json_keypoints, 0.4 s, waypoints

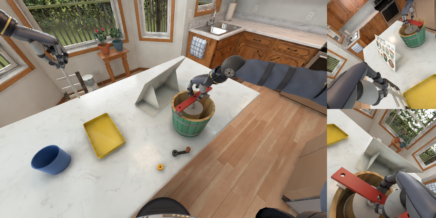R 574 -177 261, 0 0 -100, 80 61 0, 27, tips 14 25 124, 24 67 125, 6 67 125, -10 43 56, -22 42 51. L 595 391 428, 0 0 -100, -60 80 0, 1, tips 16 -38 124, 24 -51 126, 7 -56 125, -10 -43 56, -22 -42 51. Base. Head -2 48. Camera 129 -3 664, 67 -2 -74, -4 -100 0
{"right": {"points": [573.6, -177.4, 381.0, 554.9, -191.4, 260.9, 592.6, -162.8, 261.0], "thumb": [14.3, 24.6, 124.3], "index": [24.2, 66.5, 125.3], "middle": [6.1, 67.2, 125.2], "ring": [-10.1, 43.5, 55.7], "little": [-22.1, 41.9, 51.2]}, "left": {"points": [595.0, 391.5, 547.6, 588.7, 399.7, 427.5, 601.3, 383.1, 427.6], "thumb": [16.2, -37.5, 123.7], "index": [24.3, -50.7, 125.8], "middle": [6.9, -56.0, 125.3], "ring": [-10.3, -42.9, 56.0], "little": [-22.1, -42.0, 50.5]}, "base": [0.0, 0.0, 0.000], "head": [-0.037, 0.837]}

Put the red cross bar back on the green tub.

{"right": {"points": [582.9, -179.2, 382.6, 571.2, -189.8, 262.5, 597.0, -170.2, 262.7], "thumb": [15.0, 39.1, 121.1], "index": [22.6, 59.6, 123.6], "middle": [5.7, 59.8, 122.6], "ring": [-10.2, 43.7, 55.5], "little": [-21.5, 41.5, 51.2]}, "left": {"points": [594.9, 391.6, 547.9, 588.8, 399.5, 427.9, 600.9, 383.5, 427.9], "thumb": [16.0, -52.2, 118.1], "index": [23.1, -47.4, 124.6], "middle": [5.6, -44.1, 118.7], "ring": [-10.7, -42.4, 55.8], "little": [-21.7, -42.1, 50.4]}}
